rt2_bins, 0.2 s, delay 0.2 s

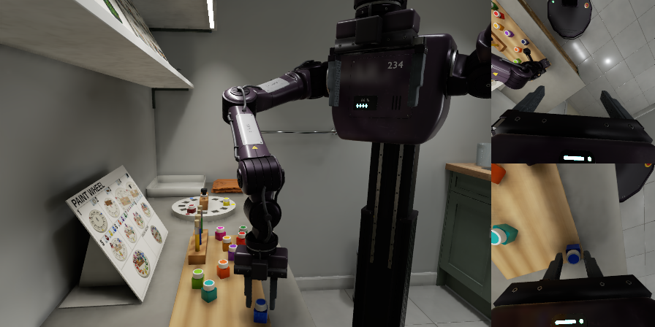R 512 -108 52, 0 1 -100, -50 86 0, 40. L 491 83 486, 0 0 -100, 0 100 0, 110. Base. Camera 999 236 470, -77 -61 -18, -63 78 1

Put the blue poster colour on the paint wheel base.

0 128 128 128 128 128 128 255 128 128 128 128 128 128 0 128 128 128
